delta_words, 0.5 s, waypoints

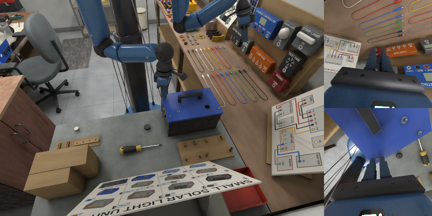R 6 554 560, 0 100 0, -23 0 -97, 15. L 435 410 825, 35 93 -13, 33 0 94, 16. Base. Camera 726, -1 76 64, 100 1 0

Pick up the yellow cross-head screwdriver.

R left 22 up 28 near 40 ccw 38 tipleft 1 open 31 B500500500
